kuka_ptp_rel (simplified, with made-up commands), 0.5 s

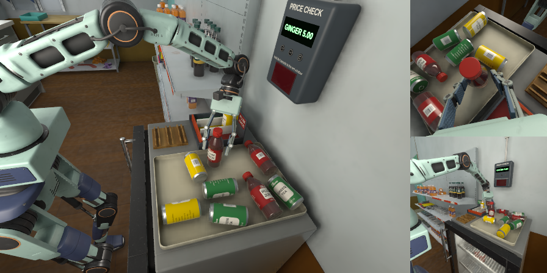R joints -5 62 4 55 -28 87 -43, 604 -54 81, -30 -46 -84, -84 54 1, 68. Torso joints 415. Base. Camera 421 -515 536, 22 74 -64, 97 -25 5

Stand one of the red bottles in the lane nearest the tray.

PTP_REL {A1 14.23, A2 -18.58, A3 6.59, A4 18.33, A5 14.60, A6 -17.05, A7 1.52}
